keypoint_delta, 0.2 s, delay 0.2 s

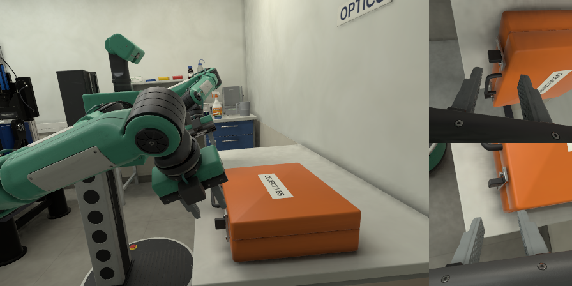R -27 216 406, 25 85 46, 96 -29 3, 41. L -39 211 768, 27 79 -55, 95 -29 4, 44. Base. Camera 360, -2 23 97, 100 7 0

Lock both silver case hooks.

R508449495450519460512520465 L506449501510530542452528543 B500500500
